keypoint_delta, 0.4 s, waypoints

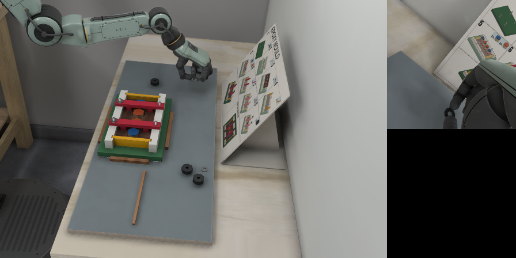R 58 836 1278, 1 100 0, 100 -1 0, 4, tips 22 38 129, 24 71 130, 8 52 85, -14 49 76. Base. Camera 892, 4 64 77, 100 -7 0

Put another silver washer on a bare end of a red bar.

R470448449503500500494501499t500501500i500498499m500500500r500500501 B500500500
